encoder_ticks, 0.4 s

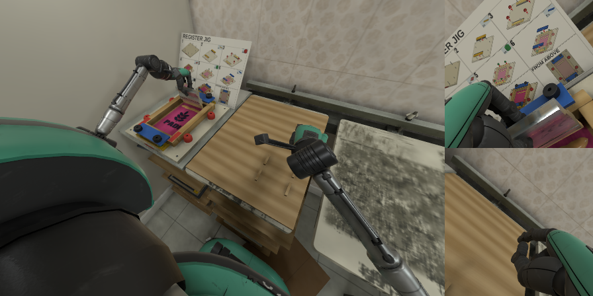R joints 39 14 -55 116 -11 -87 54, 484 49 897, 34 2 -94, 94 6 34, 0, tips 33 78 95, 29 110 122, 5 40 64, -10 38 58, -22 38 55. L joints 27 57 4 79 61 -59 -13, 563 569 916, 21 3 -98, -98 -1 -21, 5, tips 16 -28 123, 23 -47 125, 6 -48 124, -10 -43 56, -22 -42 51. Torso joints 229. Base. Head 33 44. Camera 110 67 1278, 51 38 -77, 54 -84 -5
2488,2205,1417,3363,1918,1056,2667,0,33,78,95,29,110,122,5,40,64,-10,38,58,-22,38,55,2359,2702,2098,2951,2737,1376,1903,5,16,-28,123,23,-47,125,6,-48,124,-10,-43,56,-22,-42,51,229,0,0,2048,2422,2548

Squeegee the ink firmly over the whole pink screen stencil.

2489,2203,1417,3359,1918,1057,2667,0,33,78,95,28,109,122,5,40,64,-10,37,59,-22,38,54,2364,2676,2079,2915,2709,1415,1887,0,20,-59,111,16,-27,113,4,-33,114,-10,-43,56,-22,-42,51,228,0,0,2048,2423,2548
